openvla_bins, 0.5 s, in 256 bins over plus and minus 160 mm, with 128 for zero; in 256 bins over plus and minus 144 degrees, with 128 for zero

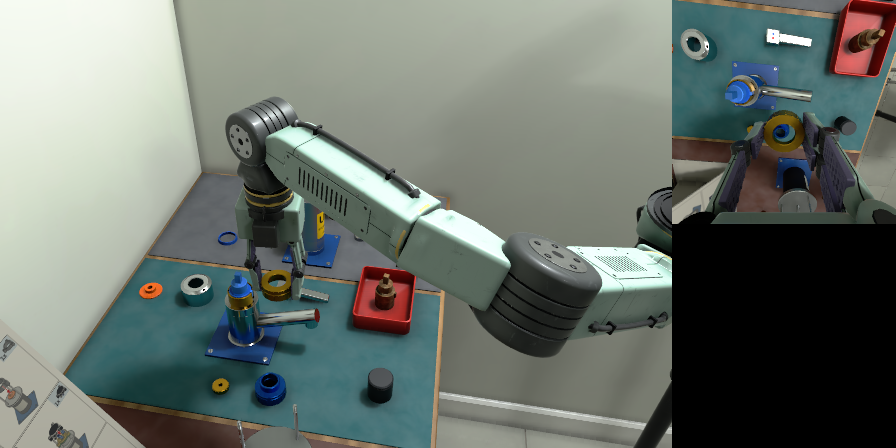R -86 82 854, 1 79 61, 100 5 -8, 46. Camera 1583, 0 -79 -61

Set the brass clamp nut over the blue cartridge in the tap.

81 114 158 128 111 115 79
